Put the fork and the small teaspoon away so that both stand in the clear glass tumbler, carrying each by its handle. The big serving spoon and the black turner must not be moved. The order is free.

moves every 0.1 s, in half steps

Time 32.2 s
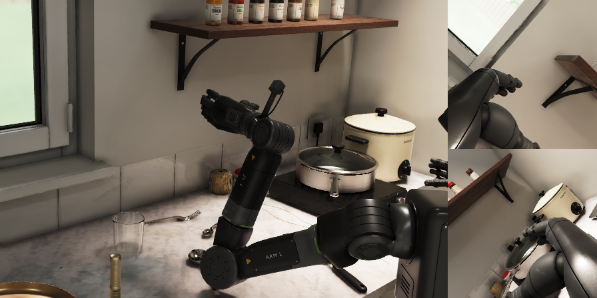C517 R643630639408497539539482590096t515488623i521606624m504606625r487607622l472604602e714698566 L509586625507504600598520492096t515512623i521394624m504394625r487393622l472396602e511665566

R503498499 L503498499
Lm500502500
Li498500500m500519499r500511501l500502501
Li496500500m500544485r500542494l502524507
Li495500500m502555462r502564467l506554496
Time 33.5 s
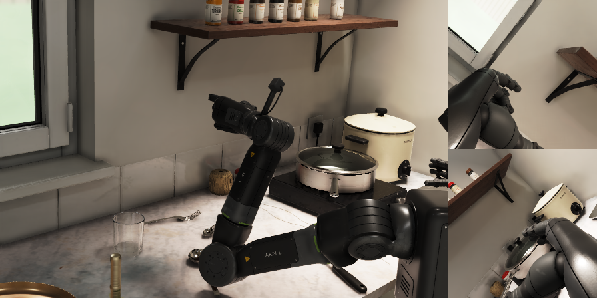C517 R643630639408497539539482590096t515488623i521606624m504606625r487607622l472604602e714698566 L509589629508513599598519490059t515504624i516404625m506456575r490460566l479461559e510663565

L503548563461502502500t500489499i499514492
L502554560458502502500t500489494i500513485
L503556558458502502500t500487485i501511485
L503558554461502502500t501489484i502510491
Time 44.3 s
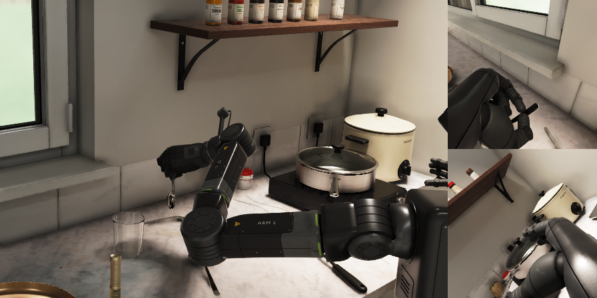C517 R643630639408497539539482590096t515488623i521606624m504606625r487607622l472604602e714698566 L472638641464574556593521531000t517464607i519448608m506456566r490458559l478459554e498642552

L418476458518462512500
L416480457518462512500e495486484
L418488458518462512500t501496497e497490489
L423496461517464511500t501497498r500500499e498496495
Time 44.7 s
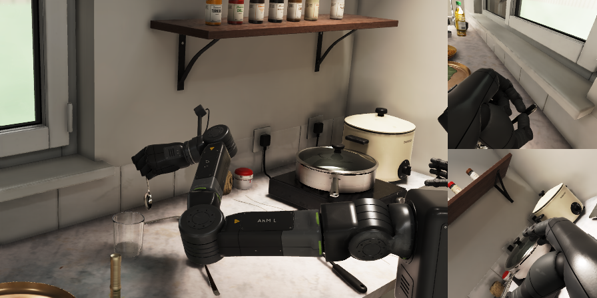C517 R643630639408497539539482590096t515488623i521606624m504606625r487607622l472604602e714698566 L453633632443562553578522558000t518464607i519448608m506456566r490458560l478459554e497639548

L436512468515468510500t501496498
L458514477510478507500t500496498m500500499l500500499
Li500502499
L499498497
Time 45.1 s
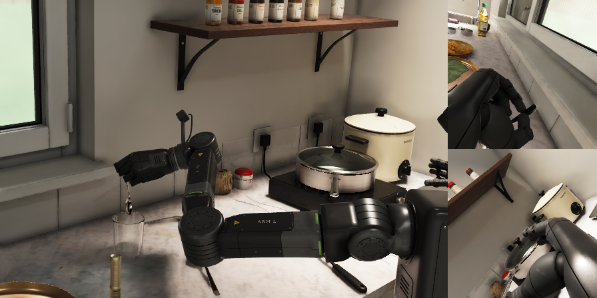C517 R643630639408497539539482590096t515488623i521606624m504606625r487607622l472604602e714698566 L443635627432556548567521571000t518464607i519448608m506456566r490458559l478459553e497640549

Lm500500501l501500500
hold
L503502499r500500501
L505520498504500502500
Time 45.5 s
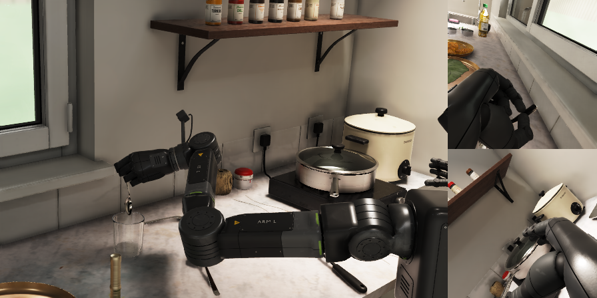C517 R643630639408497539539482590096t515488623i521606624m504606625r487607622l472604602e714698566 L443636627432556548567521571000t518464607i519447608m506456566r490458559l479459553e497640549

L510538498504500505500
L510554494506500506500
L508558489507500504500
L507558488
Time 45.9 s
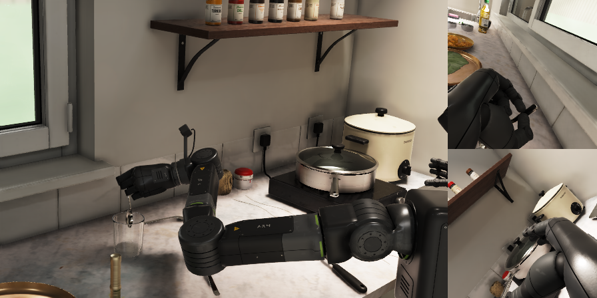C517 R643630639408497539539482590096t515488623i521606624m504606625r487607622l472604602e714698566 L444645626431552550567520572000t518464607i519447608m506456566r490458559l479459553e498645545

L505550491
L506542494e505520491
L504532497e502510492
L504524497
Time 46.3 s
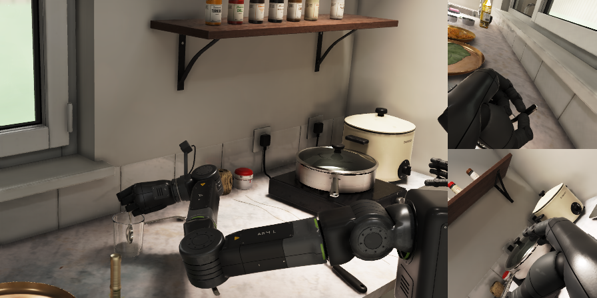C517 R643630639408497539539482590096t515488623i521606624m504606625r487607622l472604602e714698566 L445654625431551551567519572000t518464607i519447608m506456566r490458559l479459553e499650543

L501516498
L501508498
Lt500498498i500502499
Lt500499500i500501500
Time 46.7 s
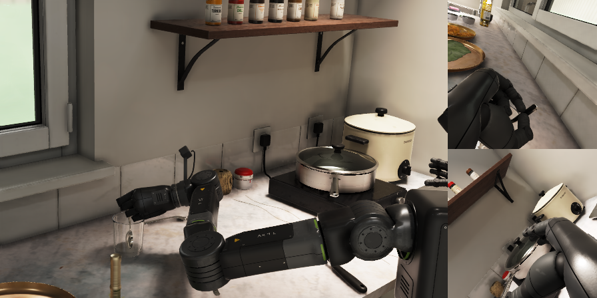C517 R643630639408497539539482590096t515488623i521606624m504606625r487607622l472604602e714698566 L445657625431551551567519572000t518464607i519447608m506456566r490458559l479459553e499651542

Lt500501500i500499500
Lt500502500i500498500
Lt500503500i500497500
Lt500503500i499497500
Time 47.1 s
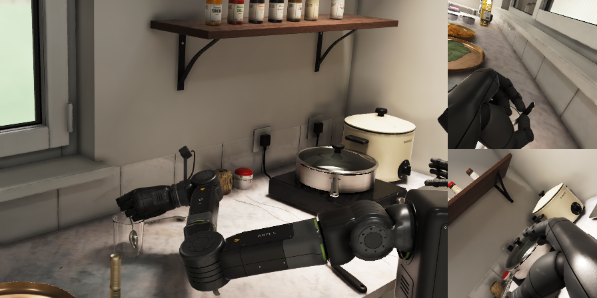C517 R643630639408497539539482590096t515488623i521606624m504606625r487607622l472604602e714698566 L445657625431551551567519572000t517466607i519446608m506456567r490458559l479459553e499651542

Lt500506500i499491500m500500502r500500502l500500502
Lt500505501i499491500m500499503r500500503l500501504
Lt500502500m500499504r499500503
Lm500501505l500501504
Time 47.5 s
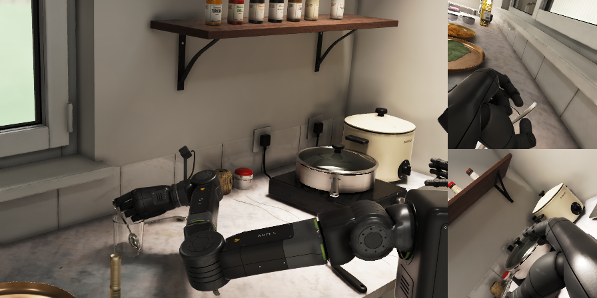C517 R643630639408497539539482590096t515488623i521606624m504606625r487607622l472604602e714698566 L445657625431552551567519572011t517471607i518436608m506455569r490459562l479460557e499651542

Lt500499499m500501504r500500502l500500502
Lm500501503r500500502l500500502
hold
Lr500501501
Lr500501501
Lt500501500i500499500
L512484502498506499500t499504500i499496500
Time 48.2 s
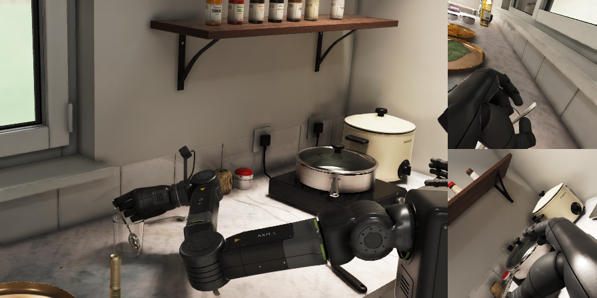C517 R643630639408497539539482590096t515488623i521606624m504606625r487607622l472604602e714698566 L445657625431552551567519572010t518471606i518435608m506457574r490459565l478461559e499651542

L526466502496512495500r500500501
L533460511493522492500t500503500
L532470521490530488500
L530482534490538485500
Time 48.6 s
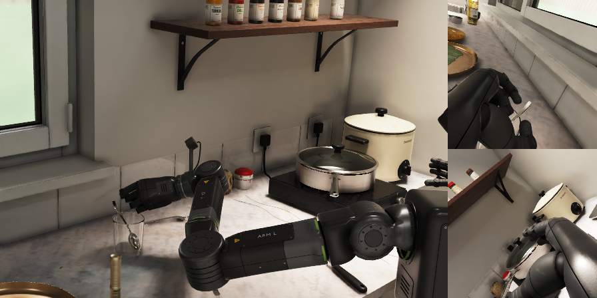C517 R643630639408497539539482590096t515488623i521606624m504606625r487607622l472604602e714698566 L450651627440557557576519562015t517474606i517432608m506457574r490459566l478461559e499650541

L527490539488538484500
L523498542487538486500e496488498
L522502544486538488500
L519504544485540490500
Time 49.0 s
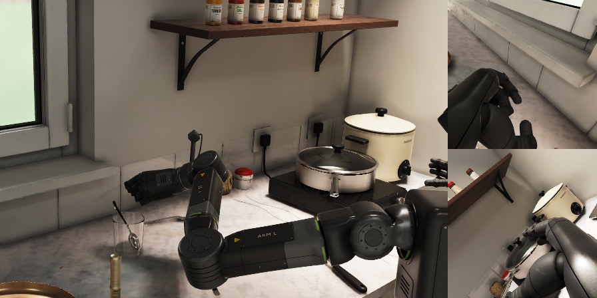C517 R643630639408497539539482590096t515488623i521606624m504606625r487607622l472604602e714699566 L455651636462567563591515539015t517474606i517432608m506457574r490459566l478461559e498648540

L519506544485540490500
L518508543485540490500
L518512543482538491500
L516514542481538492500
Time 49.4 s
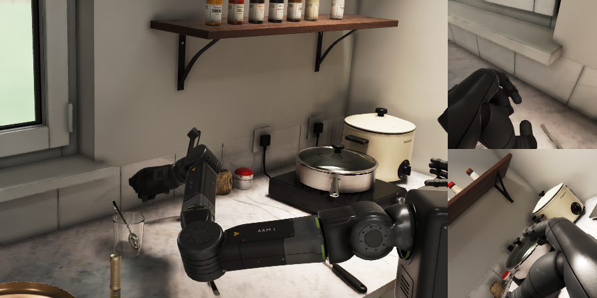C517 R643630639408497539539482590096t515488623i521606624m504606625r487607622l472604602e714699566 L459654644484576563599511512015t517474606i517432608m506457574r490459566l478461559e497644542

L516514542482538495500e491438509
L518518543482540495500e492410507
L514520542481540497500e497368514
L510520537480538499500e507360529
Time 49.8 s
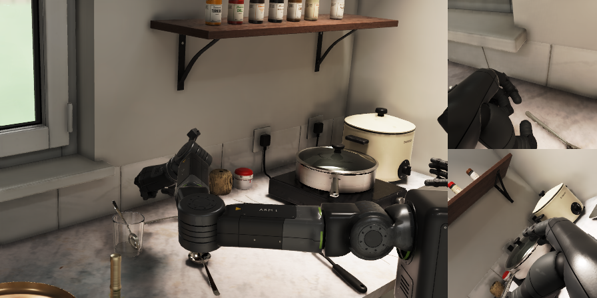C517 R643630639408497539539482590096t515488623i521606624m504606625r487607622l472604602e714698566 L463658652500583556599508488015t517474606i517432608m506457574r490459566l478461559e496626544

L510522537481538501500e517384545
L512526538481538501500e520426552
L511528535481538501500
L510530532482538504500
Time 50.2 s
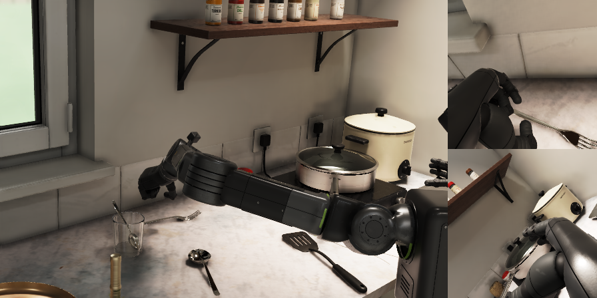C517 R643630639408497539539482590096t515488623i521606624m504606625r487607622l472604602e714698566 L465664659514590541591504460015t517474606i517432608m506457574r490459566l478461559e499609553

L509534530482538504500
L508538523483538507500
L507540517483538507500
L504530509487528507500
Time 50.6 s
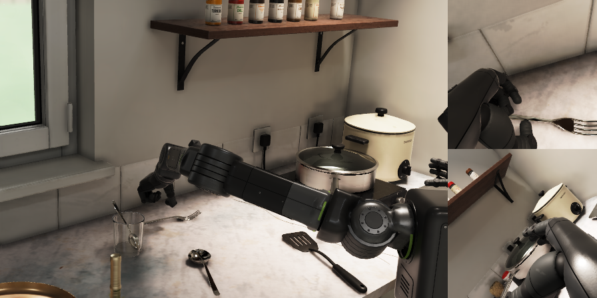C517 R643630640408497539539482590096t515488623i521606624m504606625r487607622l472604602e714698566 L467672664519595525578501438015t517474606i517432608m506457574r490459566l478461559e502609563

L502514501
hold
L502496496
hold
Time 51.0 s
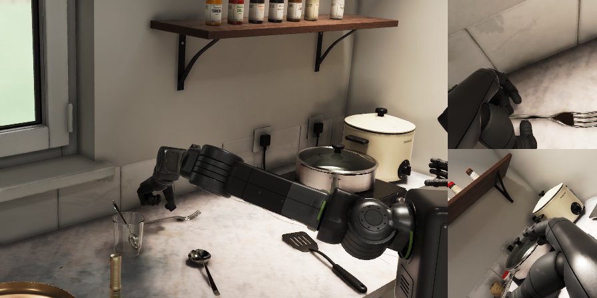C517 R643630640408497539539482590096t515488623i521606624m504606625r487607622l472604602e714698566 L467674664519596522574500433015t517474606i517432608m506457574r490459566l478461559e502610565

L502504501
L501524507500502500500
L502542510
L502548510
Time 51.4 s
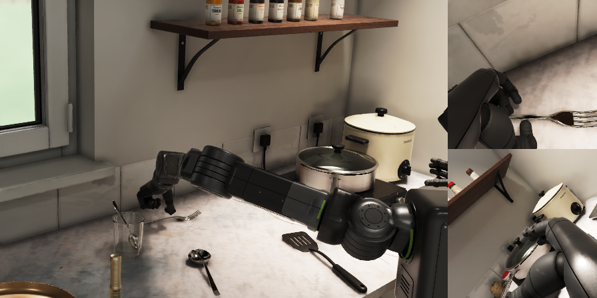C517 R643630639408497539539482590096t515488623i521606624m504606625r487607622l472604602e714698566 L467679665519596521574500432015t517474606i517432608m506457574r490459566l478461559e503612567

L502540505501500498500
L502530501
L501520498
hold
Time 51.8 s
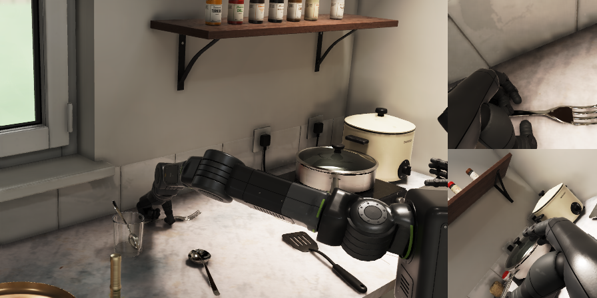C517 R643630640408497539539482590096t515488623i521606624m504606625r487607622l472604602e714698566 L466685666520596521574499432015t517474606i517432608m506457574r490459566l478461559e503615570

hold
hold
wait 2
L503498499
Lt500499500i500502500
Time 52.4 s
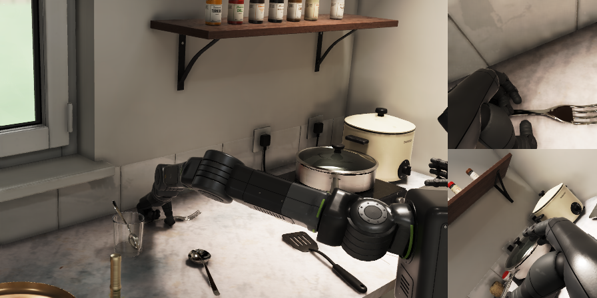C517 R643630640408497539539482590096t515488623i521606624m504606625r487607622l472604602e714698566 L466686666520596521574500432015t517474606i517432608m506457574r490459566l478461559e503615570

Lt500495500i501506500
hold
Li501506500
Lt500498500i500506500
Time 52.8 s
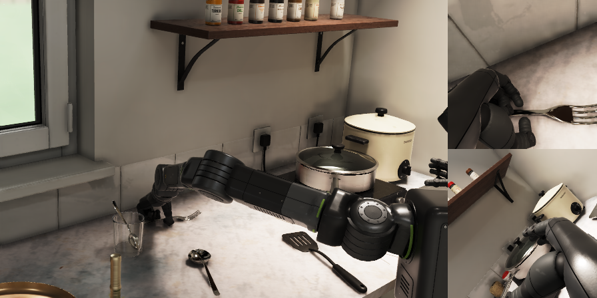C517 R643630640408497539539482590096t515488623i521606624m504606625r487607622l472604602e714698566 L466686666520596521574500432007t517470607i518438608m506457574r490459566l478461559e504615570

Li500506500
Lt500498500i501506500
Lt500497500i501506500
Lt500496500i501506499
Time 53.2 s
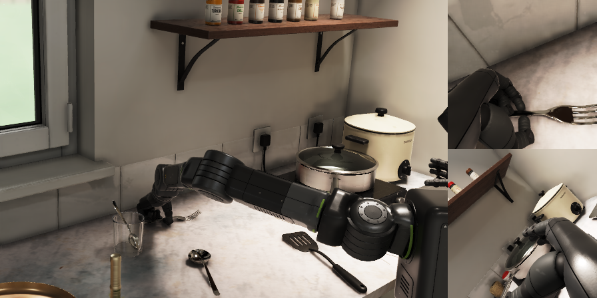C517 R643630640408497539539482590096t515488623i521606624m504606625r487607622l472604602e714698566 L466686666520596521574500432001t517467607i519445609m506457574r490459566l478461559e504615570

Lt500496500i500502499
L502498496t500499499i500502498r500500499
Lt501497497i501504497m500500497r500500497l501500498
L501500498
L503500499t501496498i501505498m500500497r500500497l501500497
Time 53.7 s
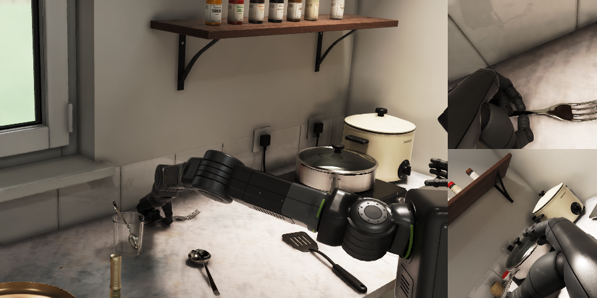C517 R643630640408497539539482590096t515488623i521606624m504606625r487607622l472604602e714698566 L466687666520596521574500432000t518465606i519446608m507456572r490460564l479461558e503615570

L503500499m500500497r500500497
Lm500500497l500500498
Lm500500497r500500497l500500498
hold
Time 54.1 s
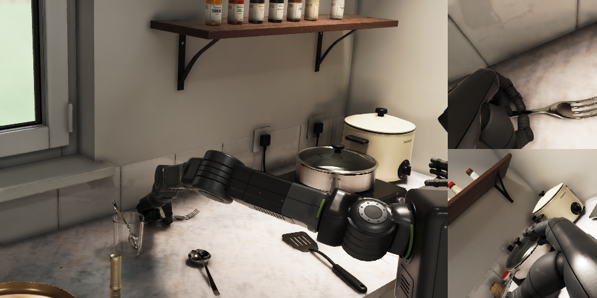C517 R643630639408497539539482590096t515488623i521606624m504606625r487607622l472604602e714698566 L466687666520596522574500432000t518465606i519446608m507456568r490460561l479460555e504615570

Lm500500497r500499497l500499498
hold
hold
L503488499494500508500m500499498r500499498l500499498
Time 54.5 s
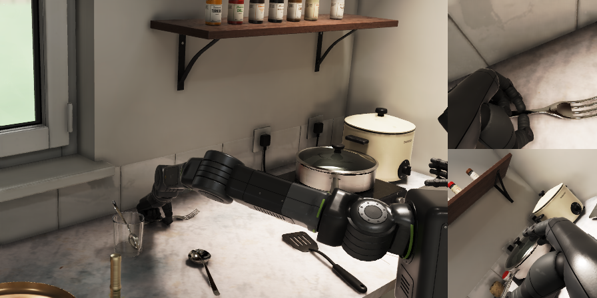C517 R643630639408497539539482590096t515488623i521606624m504606625r487607622l472604602e714698566 L466687666520596521574500432000t518465606i519446608m507456565r490459558l478459553e504615570

L505478498486500518500
L508464502481500526500
L508458502480500530500
L510452503478500529500
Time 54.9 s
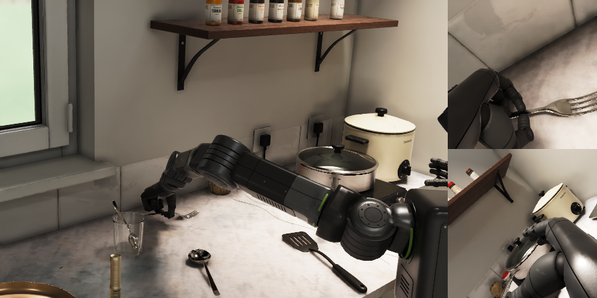C517 R643630640408497539539482590096t515488623i521606624m504606625r487607622l472604602e714698566 L467681666504599509573504432000t518465606i519447608m507455564r490458557l478459552e507608574

L510450503477500531500
L511448506477500531500
L512448507477500531500
L514448508478500529500
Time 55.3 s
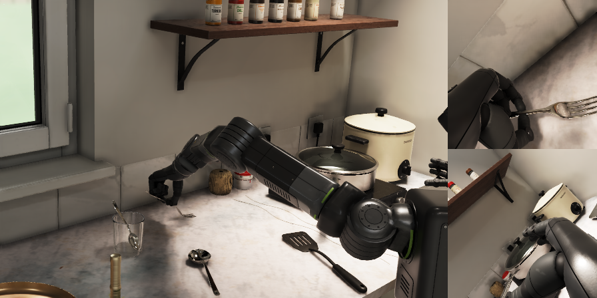C517 R643630640408497539539482590096t515488623i521606624m504606625r487607622l472604602e714698566 L468672667484598494572508431000t518465606i519447608m507455564r490458557l478459552e513600580

L513446505478500529500
L505440491478502524500t500498499i501503498
L493434471478504520500t499499499i500503499m500500502r500500502l501501501
L479426450476506519500m500501503l501501502
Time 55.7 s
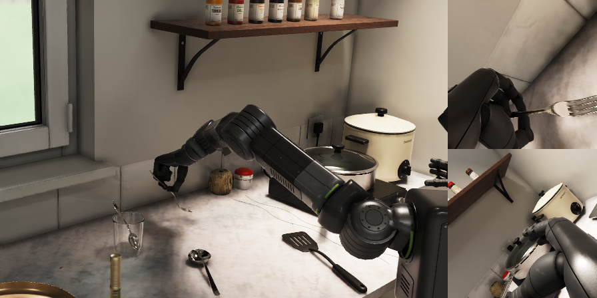C517 R643630640408497539539482590096t515488623i521606624m504606625r487607622l472604602e714698566 L467660664468593480570509429000t518466606i519447608m507455565r490458558l479459552e519593583

L470424437475506521500t500499499r500500503
L464424427474506523500m500500502l500500502
L464428424473506524500t500497499e499458459
L460430422472506523500e502458458
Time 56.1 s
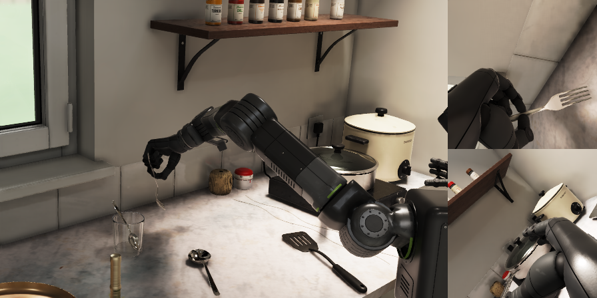C517 R643630639408497539539482590096t515488623i521606624m504606625r487607622l472604602e714698566 L459646650454582467565506425000t517465606i519448608m507456567r490458560l479459554e518585575

L460430422472506523500t500496498i501504498
L459432419473506524500i501503498
L457436418474506527500t501497499
L457442418475506525500i500502499
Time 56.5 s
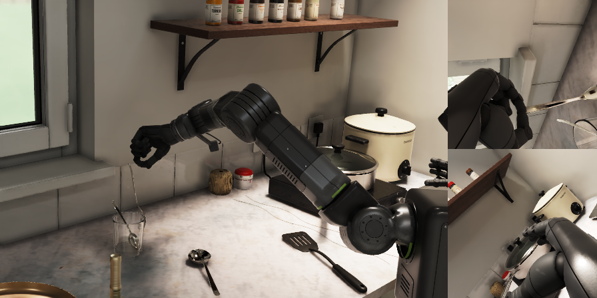C517 R643630640408497539539482590096t515488623i521606624m504606625r487607622l472604602e714698565 L450633634439566456561503421000t518463605i520450607m507456567r490458560l478459554e518578566

L459448419476504524500t500499500e487488443
L464466431480504521500t500498499e484496449
L480484457486502513500t500497499i500502499
L492494485m500500499r500500499l500500499
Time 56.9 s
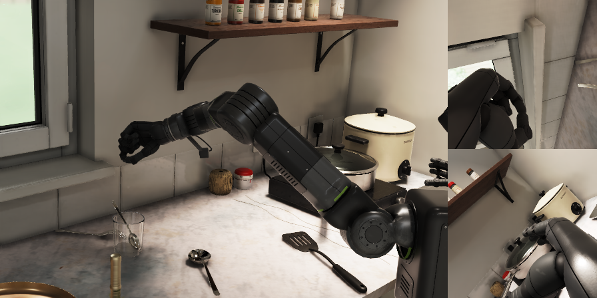C517 R643630639408497539539482590096t515488623i521606624m504606625r487607622l472604602e714698566 L443627623432554451559501419000t517462605i520450607m507456567r490458560l478459554e516576556

Lt501496499i501503499m500500498r499500498l500500498
Lt501497499m500500497r499499497l500499498
Lt500499500i500501500m500500499r500500499l500500499
R501506498e477518497 L503506499m500500501r500500501l501500501e484524492
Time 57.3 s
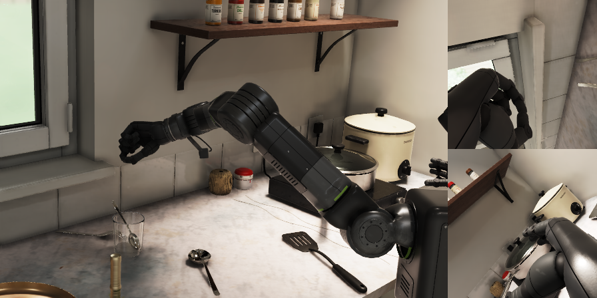C517 R643630640408497539539482590096t515488623i521606624m504606625r487607622l472604602e714698566 L443627623432553450559501419000t518462606i520450607m507456565r490458558l478459553e516576556

R502524501e446546491 L502522501m500500502e465560481
R501544503497500501500e426572490 L502544501498500499500t500498499i500501499m500500502r500500502l501500502e453596477
R501552503e425578492 L501552503e454608480
R502550501500500500500e432572495 L502548501e460608481
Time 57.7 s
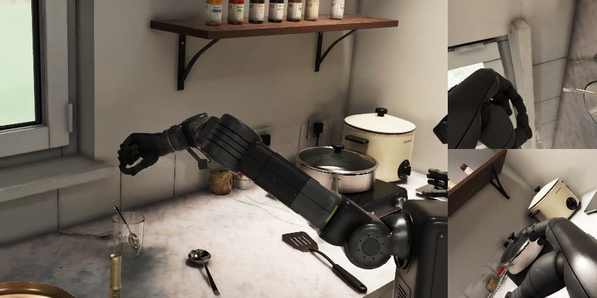C517 R642639640408497539539483591096t515488623i521606624m504606625r487607622l472604602e703709563 L443636623432553450559500419000t517462606i519450607m507456567r490458560l479459554e508591553

R504540497e436566505 L504536497m500500501e466604482
R503518495e442544510 L503518495502500501500e472588485
R503500495502500501500e458520507 L503502495l500501500e479558489
Re478502499
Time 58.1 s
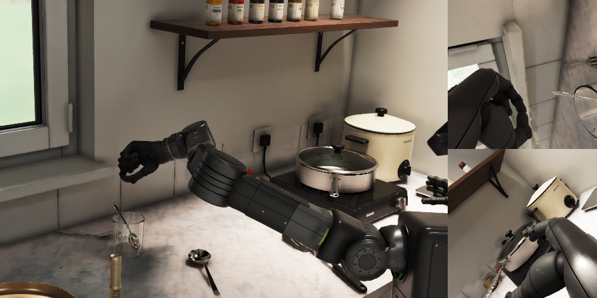C517 R643642640408497539539482590096t515488623i521606624m504606625r487607622l472604602e692719565 L443639623431554451559501419000t517462606i519450607m507456568r490458560l479460555e503608549

hold
hold
L503498499
L504500505
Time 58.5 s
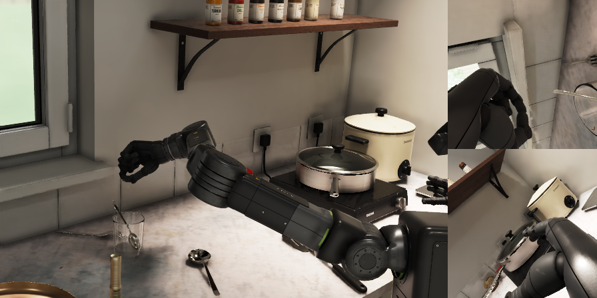C517 R643642640408497539539482590096t515488623i521606624m504606625r487607622l472604602e691719564 L443639623431553450559501419000t517462606i519450607m507456568r490458560l478460555e502609549

L513512523504498497500t500503500i499496500m500500502r500501501l500500501
L521528545506494492500t500510501i498486501r500502503l500500503
L528546562507492490500t499514501i497480500m499499504r500501505l500500503
L529556568508492489500t500513501i498483500l500500503
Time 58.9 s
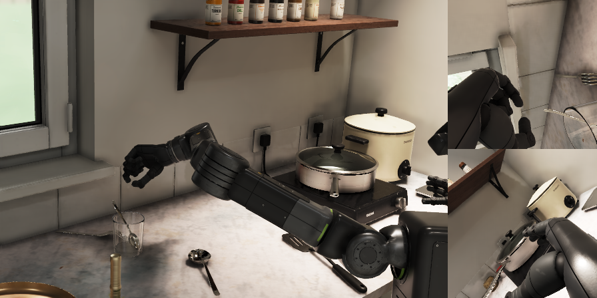C517 R643642640408497539539482590096t515488623i521606624m504606625r487607622l472604602e691719564 L447646632436558450562501422013t517473607i517434608m506456571r490460564l478460557e504608558

L527564564510492490500m500500502r500500502
L519568558511492488500t500503500m500501503r500500501
L506574548511492488500r500500501l501500501
L491578538511494488500
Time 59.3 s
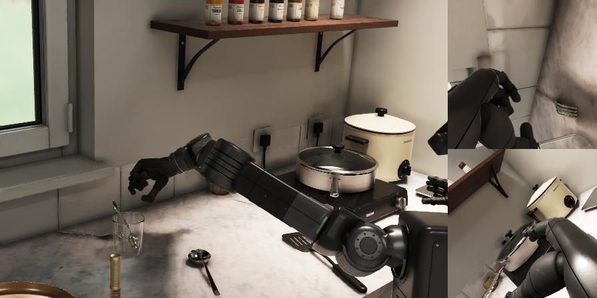C517 R643642640408497539539482590096t515488623i521606624m504606625r487607622l472604602e691719564 L450659642443565450566500425020t517477607i517428607m506456574r490460566l478460559e508609571

L469576520511494488500l501501501
L453566502510494490500
L448548486509494491500
L455530483508496493500
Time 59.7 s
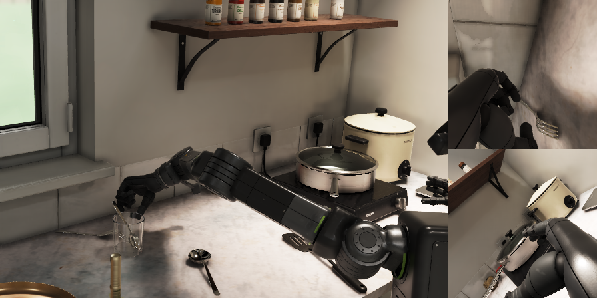C517 R643642640408497539539482590096t515488623i521606624m504606625r487607622l472604602e691719564 L442673644451573452570500428020t517478607i517428607m506456574r490460566l479461560e508616577

L474512486
hold
hold
hold
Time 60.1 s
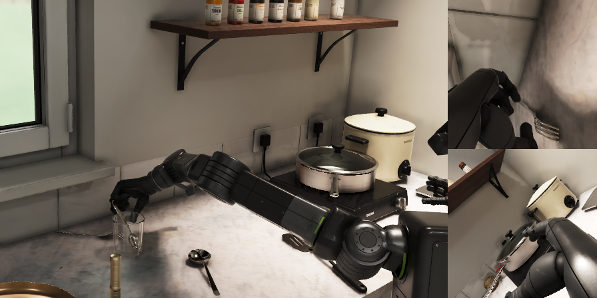C517 R643642640408497539539482590096t515488623i521606624m504606625r487607622l472604602e691719564 L439675643452574453570500429020t517478607i517428607m506456574r490460566l479461560e507618576

hold
L484506492
L466514487
L453518482
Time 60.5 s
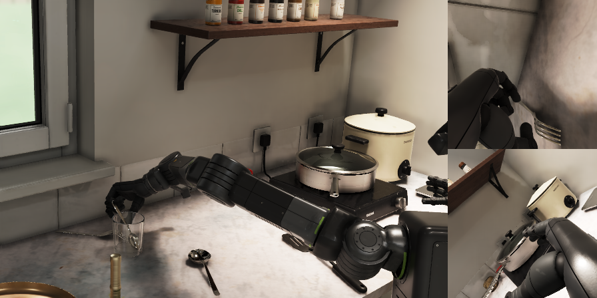C517 R643642640408497539539482590096t515488623i521606624m504606625r487607622l472604602e691719564 L435677641452574453570500429020t517478607i517428607m506456574r490460566l479461560e506619576

L450516480
L448510479
L450506480
L455504483
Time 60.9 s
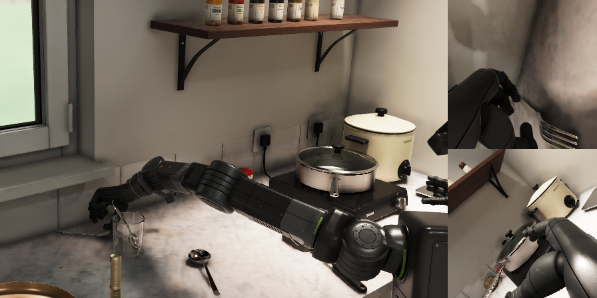C517 R643642640408497539539482590096t515488623i521606624m504606625r487607622l472604602e691719564 L425679638452574453570500429020t517478607i517428607m506456574r490460566l479461560e506624578

L463506485
L475512487
L486518492
L496520495
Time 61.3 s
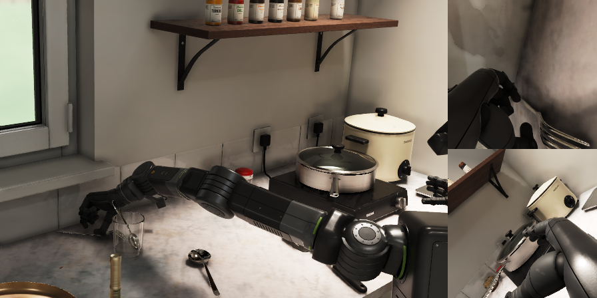C517 R643642640408497539539482590096t515488623i521606624m504606625r487607622l472604602e691719564 L420683636452574453570500429020t517478607i517428607m506456574r490460566l479461560e506628580

L501518498
L504510497
hold
hold
hold
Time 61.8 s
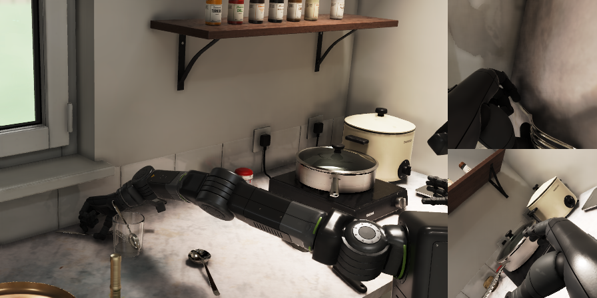C517 R643642640408497539539482590096t515488623i521606624m504606625r487607622l472604602e691719564 L420685636452574453570500428020t517478607i517428607m506456574r490460566l479461560e506629581

Lt501494500i501505500
Lt501489500i501511501
Lt500489500i501512501
Lt500500499i500501499m500500499r500500499l500500499
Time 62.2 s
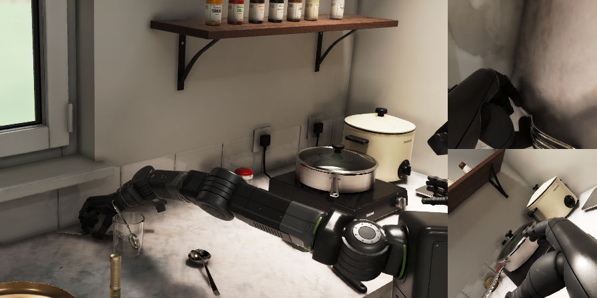C517 R643642640408497539539482590096t515488623i521606624m504606625r487607622l472604602e691719564 L420685636452574453570500428007t517469607i518437609m506456574r490460566l479461560e506629581

Lt500498498i500502497m500500497r500500497l500500498
Ll501500497
Lt501496499i501503499m500500497r500500497
Lt501496499i501504500m500500497r500500497l501499497
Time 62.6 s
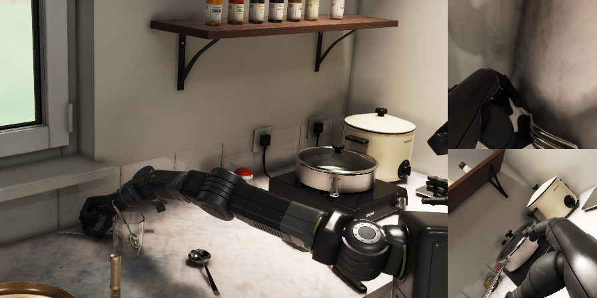C517 R643642640408497539539482590096t515488623i521606624m504606625r487607622l472604602e691719564 L420685636452574453570500428004t517467605i518439606m506456571r490460563l479461557e506629581

Lt501496499i501504500m500500497r500500497
Lt500496499i500504499m500500497r500500497l500500498
Lt500496499i500504499m500500497r500500497l500500498
L504498497t501496498m500500497l500500498
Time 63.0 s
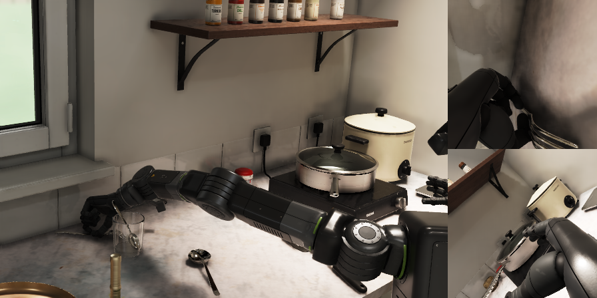C517 R643642640408497539539482590096t515488623i521606624m504606625r487607622l472604602e691719564 L420685636452574453570500428000t517464605i519443605m506456567r490460559l479461554e506629581

L515496501t501496498i500503500m500500497r500499497l500499498
L530498507t501497499i500501501m500500497l500499498
L547498514500498500500i500502501m500499498
L559498520500496500500r499499499l500499499
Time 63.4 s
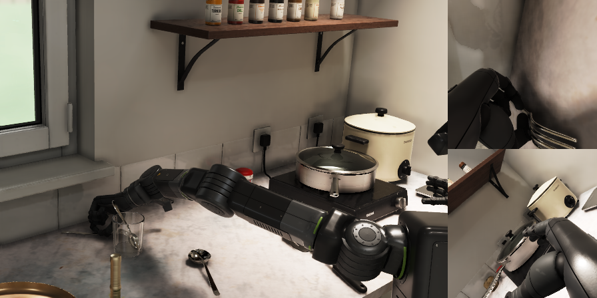C517 R643642640408497539539482590096t515488623i521606624m504606625r487607622l472604602e691719564 L426685638452574453570500429000t517464606i519444606m506456563r490459557l479459552e506626579

L569498528500492500500t501498499i500501501r499498500
L577498534500488500500t501499499i500500501m500500501l500500501
L582498537500486500500i500499501m500500503r500500502l500500502
L581498539501486498500t501500500m500501504r500501503l501501503
